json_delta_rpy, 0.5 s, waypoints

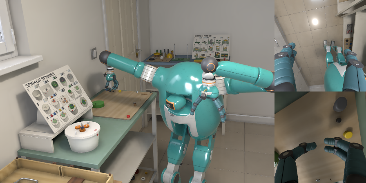R -123 -703 51, -1 0 -100, -99 16 1, 18, tips 0 -18 130, 12 17 130, -12 17 130. L 391 260 234, 0 0 -100, 0 -100 0, 126, tips 0 75 145, 12 -74 147, -12 -74 147. Base. Camera 1535 647 775, -78 -52 -33, -54 84 -5

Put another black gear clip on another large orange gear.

{"right": {"position": {"x": -66.4, "y": -37.2, "z": -12.1}, "rotation": {"roll": 0.0, "pitch": 0.2, "yaw": 2.8}, "thumb": {"thumb_x": 0.0, "thumb_y": -0.1, "thumb_z": -0.4}, "index": {"index_x": 0.0, "index_y": 0.6, "index_z": 0.0}, "middle": {"middle_x": 0.0, "middle_y": 0.1, "middle_z": -0.1}}, "left": {"position": {"x": -0.2, "y": 0.0, "z": 0.0}, "rotation": {"roll": 0.1, "pitch": 0.0, "yaw": 0.0}}}
